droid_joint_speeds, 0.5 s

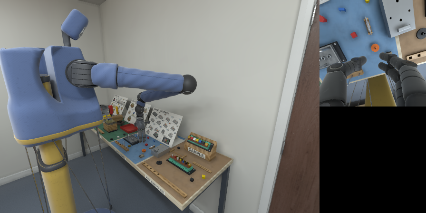R joints 84 34 -114 131 -72 -22 -63, 471 -129 117, 0 0 -100, -37 -93 0, 33, tips 0 -28 177, 15 27 178, -15 27 178. Torso joints 912. Base. Camera -179 -1102 720, 64 72 -26, 75 -67 -1

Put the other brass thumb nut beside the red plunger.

[-0.05, -0.50, 0.02, -0.10, -0.05, 0.00, -0.28, 0.79, 0.000, 0.000, 0.000, 0.000, 0.000, 0.000, 0.000, 0.000, 0.000, 0.003, 0.000, 0.000, 0.000]
